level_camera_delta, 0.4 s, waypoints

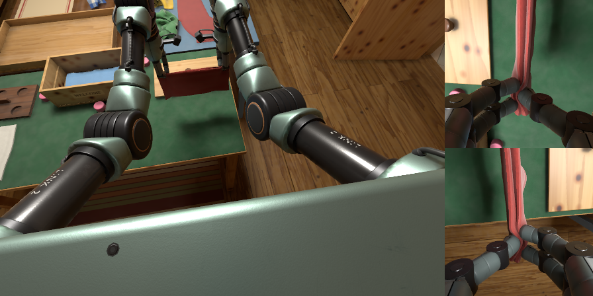R -1 523 547, -2 100 7, -15 -7 99, 0, tips 0 -7 146, 12 9 147, -12 9 147. L -203 524 515, -1 100 7, 14 7 -99, 0, tips 0 8 145, 12 -7 146, -12 -8 146. Base. Camera 767, -1 91 41, 100 1 0

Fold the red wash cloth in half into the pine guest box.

R499480508501500500500t500523487i500481491m500482492 L499481508501500500500t500479488i500514493m500517492 B500500500
